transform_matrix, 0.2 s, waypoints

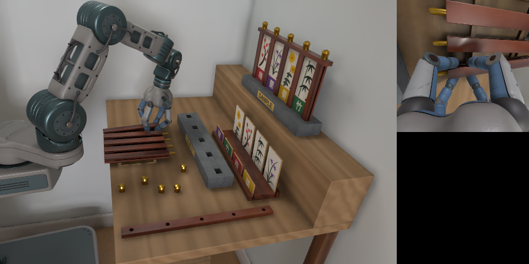R 489 95 29, -21 1 -98, -69 71 15, 31, tips 0 -25 156, 27 0 157, 0 25 157, -26 0 156. Base. Camera 250 -878 595, 35 79 -50, 93 -36 9
matrix: -0.694 -0.689 -0.209 0.489 -0.705 0.709 0.006 0.095 0.144 0.151 -0.978 0.029; gripper: 0.031; thumb: 0.000 -0.025 0.156; index: 0.027 0.000 0.157; middle: 0.000 0.025 0.157; ring: -0.026 0.000 0.156
base: 0.000 0.000 0.000

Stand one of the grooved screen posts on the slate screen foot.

matrix: -0.697 -0.693 -0.183 0.490 -0.706 0.709 0.007 0.095 0.125 0.135 -0.983 0.041; gripper: 0.017; thumb: 0.000 -0.008 0.148; index: 0.000 0.000 0.142; middle: 0.000 -0.001 0.142; ring: 0.001 0.000 0.142
